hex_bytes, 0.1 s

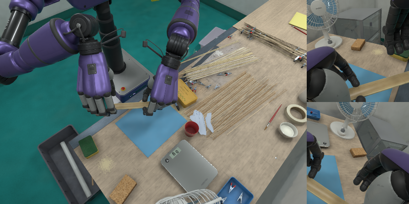R -191 703 461, 8 100 3, 7 2 -100, 71, tips 26 32 218, 37 132 220, 7 126 219, -22 130 212, -48 136 191. L -43 779 483, -46 89 -3, -6 1 100, 13, tips 29 -54 195, 30 -109 197, 11 -79 109, -17 -75 98, -39 -74 89. Camera 866, 0 84 54, 100 0 0

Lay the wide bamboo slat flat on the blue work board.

70F8507618008008007A58008008008008008008008008008008008008008008007CB7EE7EA81B8007BBFFF800800800800800800800800800800800800800800800
